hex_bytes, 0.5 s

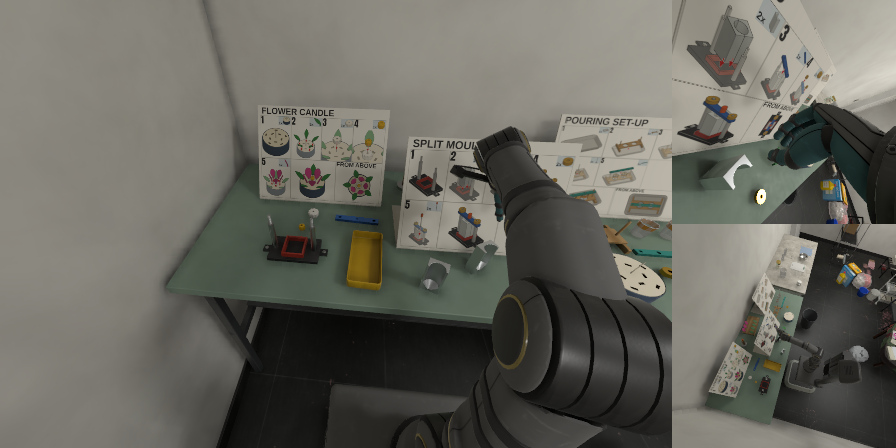R 376 377 425, 16 98 -9, 83 -8 55, 14, tips 13 27 105, 20 54 105, 5 54 105. Base. Camera 553, 0 69 72, 100 0 0

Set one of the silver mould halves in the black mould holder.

8577159968F361B96A25780070E80D8018F880B8018FA802800800800
